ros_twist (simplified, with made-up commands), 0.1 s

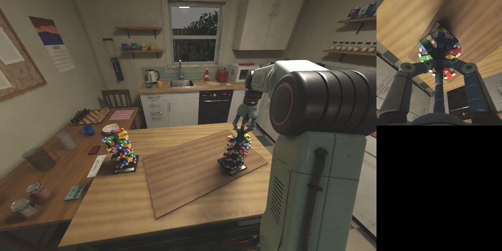R 402 -296 1189, 0 -1 -100, 98 17 0, 15, tips 0 -15 145, 13 7 145, -14 8 145. Base. Head -25 35. Camera 50 173 1573, 75 -35 -57, -42 -91 0

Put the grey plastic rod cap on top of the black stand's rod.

twist: {linear: {x: 0.000, y: 0.000, z: 0.000}, angular: {x: 0.00, y: 0.00, z: 0.00}}
gripper: {position: 0.001}
thumb: {thumb_x: 0.000, thumb_y: -0.049, thumb_z: 0.039}
index: {index_x: 0.066, index_y: 0.045, index_z: 0.058}
middle: {middle_x: -0.068, middle_y: 0.026, middle_z: 0.058}
cmd_vel: {linear: {x: 0.000, y: 0.000}, angular: {z: 0.00}}
head: {pan: 0.00, tilt: 0.00}
